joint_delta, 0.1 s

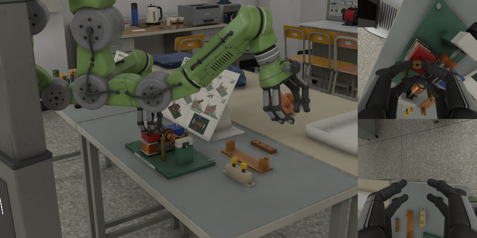R joints 55 -7 84 56 129 136 -94, 374 -614 1122, 25 -35 -90, -94 15 -32, 41, tips 19 -29 147, 18 29 147, -18 29 147, -18 -29 147. L joints -32 -25 60 80 56 -136 -72, 392 -25 915, 7 -14 -99, 92 38 1, 14, tips 19 14 145, 18 -15 145, -18 -5 144, -18 4 144. Torso joints 752. Base. Camera -551 -1173 1488, 64 69 -34, 72 -69 -2

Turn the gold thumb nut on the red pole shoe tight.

R500500500500500500500501t500501500i500500500m500500500r500500500 L506509494499541469384486t499476488i500533482m500528482r500471481 B500500500
